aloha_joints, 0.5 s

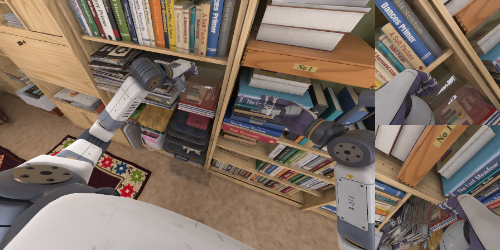R joints 23 28 -12 126 -123 61 -87, 523 -68 1161, 10 99 -9, 94 -12 -31, 96, tips 15 -12 123, 21 106 124, 4 106 125, -13 107 122, -28 104 102. L joints 33 40 -16 122 34 -69 24, 601 214 1127, 49 -15 -86, -84 20 -51, 66, tips 15 -6 124, 21 -87 125, 4 -88 125, -12 -88 122, -28 -90 109. Torso joints 750. Head 22 50. Camera 122 29 1457, 59 24 -77, 38 -93 0
[0.576, 0.692, -0.286, 2.126, 0.591, -1.198, 0.427, 0.69, 0.015, -0.006, 0.124, 0.021, -0.087, 0.125, 0.004, -0.088, 0.125, -0.012, -0.088, 0.122, -0.028, -0.090, 0.109, 0.398, 0.485, -0.213, 2.201, -2.141, 1.071, -1.513, 1.00, 0.015, -0.012, 0.123, 0.021, 0.106, 0.124, 0.004, 0.106, 0.125, -0.013, 0.107, 0.122, -0.028, 0.104, 0.102, 0.750, 0.387, 0.874]

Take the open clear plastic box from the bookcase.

[0.600, 0.673, -0.325, 2.097, 0.575, -1.193, 0.401, 0.66, 0.015, -0.009, 0.124, 0.021, -0.085, 0.125, 0.004, -0.085, 0.125, -0.012, -0.086, 0.122, -0.028, -0.088, 0.109, 0.398, 0.485, -0.213, 2.200, -2.140, 1.071, -1.514, 1.00, 0.015, -0.012, 0.123, 0.021, 0.106, 0.124, 0.004, 0.106, 0.125, -0.013, 0.107, 0.122, -0.028, 0.104, 0.102, 0.750, 0.387, 0.874]
